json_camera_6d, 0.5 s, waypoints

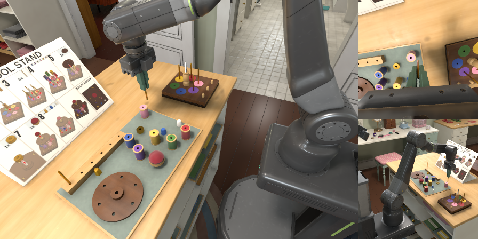R -121 -118 695, 7 70 71, 58 -60 55, 5. Base. Camera 541, -6 -70 -71
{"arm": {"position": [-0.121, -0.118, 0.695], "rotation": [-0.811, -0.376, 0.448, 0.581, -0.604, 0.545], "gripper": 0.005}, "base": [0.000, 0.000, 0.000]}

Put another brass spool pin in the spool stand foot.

{"arm": {"position": [-0.035, -0.212, 0.789], "rotation": [-0.816, -0.371, 0.443, 0.574, -0.607, 0.550], "gripper": 0.000}, "base": [0.000, 0.000, 0.000]}
